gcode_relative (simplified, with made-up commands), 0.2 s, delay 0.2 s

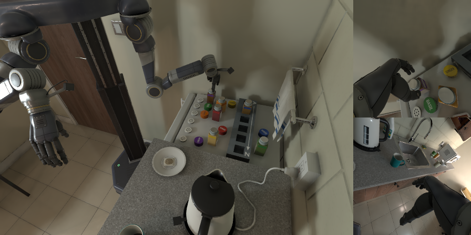R 425 -159 302, 0 0 -100, 100 0 0, 96, tips 15 -12 123, 21 106 124, 4 106 125, -13 107 122, -28 104 102. L 113 577 129, 0 1 -100, 76 -64 0, 55, tips 15 -12 124, 24 -81 125, 6 -82 126, -10 -40 65, -22 -40 58. Base. Camera 910 113 791, -68 18 -71, 32 94 -7

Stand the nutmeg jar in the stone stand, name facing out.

T2 G91 G1 X-1.7 Y-0.9 Z-1.9 A0.0 B0.0 C0.0 S55.1
